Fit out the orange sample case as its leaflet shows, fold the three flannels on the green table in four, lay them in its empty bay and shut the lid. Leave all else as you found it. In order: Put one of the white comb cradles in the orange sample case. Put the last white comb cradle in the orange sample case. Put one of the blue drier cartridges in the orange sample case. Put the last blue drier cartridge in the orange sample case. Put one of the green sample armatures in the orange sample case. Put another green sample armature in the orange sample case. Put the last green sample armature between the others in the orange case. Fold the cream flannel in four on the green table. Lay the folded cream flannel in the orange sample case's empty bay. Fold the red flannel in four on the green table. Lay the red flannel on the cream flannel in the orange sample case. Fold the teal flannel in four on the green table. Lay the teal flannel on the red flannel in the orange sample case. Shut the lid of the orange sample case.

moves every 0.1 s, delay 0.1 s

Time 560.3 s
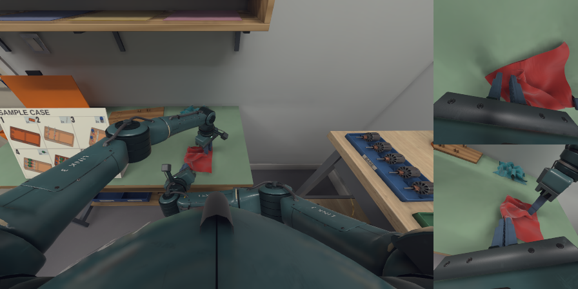C548 R467635340500542591582448524002e539595285 L490643366500600500439500420017e450562309 E500548

L500500496
L500500496
L500501497
L500501498
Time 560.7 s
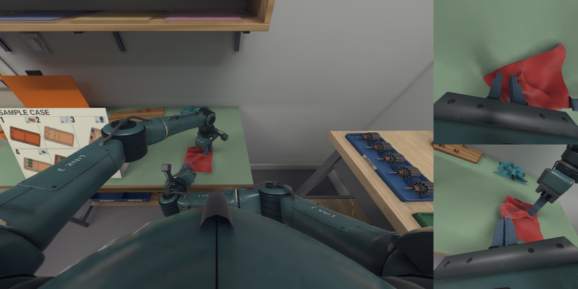C548 R467635340500542591582448524002e540595285 L490643365500600500439500420017e447562309 E500548

L500502499
L500503499
L500503499500499500503
L500503499500497500500
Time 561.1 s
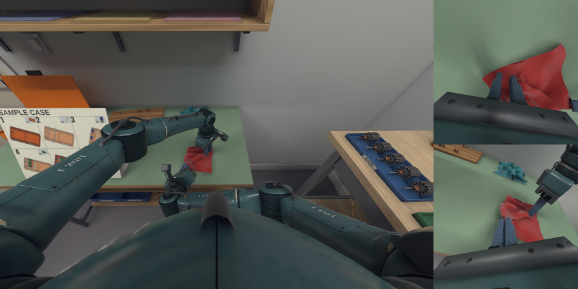C548 R467635340500542591582448524002e539595285 L490643365500600500439500420017e447562309 E500548

L500503498500494500503
L500502497499492500500
L500502497499491500503
L501503497500491500500e499498501
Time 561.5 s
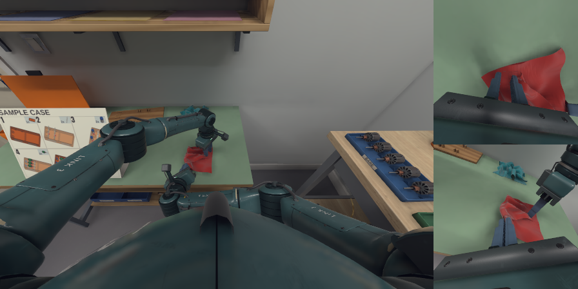C548 R467635340500542591582448524002e540595285 L490643364500600500446500416024e446563309 E500548

L501502497500492500500
L501502497500492500500
L501503497500492500505
L501503497500492500500
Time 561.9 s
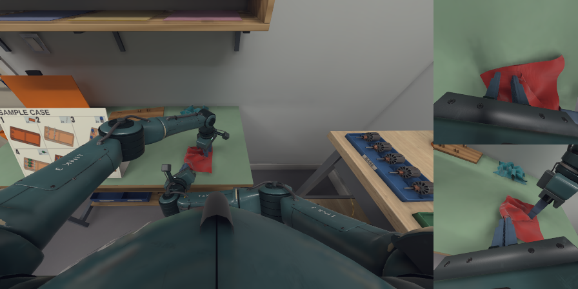C548 R467635340500542591582448524002e540595285 L490643363500600500458500409028e446562309 E500548

L501502498500492499503
L502502497499491499500
L501503497500491500504
L502503497500493500500
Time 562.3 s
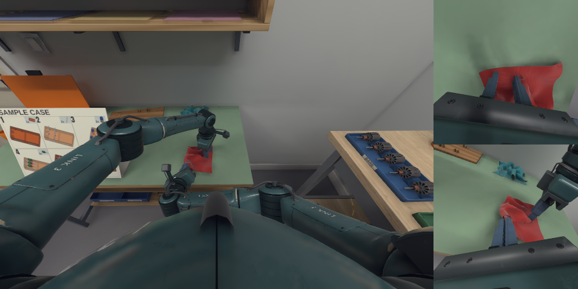C548 R467635340500542591582448524002e540595285 L490643362500600500469500405034e445562309 E500548

L501502497500494500505
L502503496500494500500
L501503496500493500505
L502503496500493499500
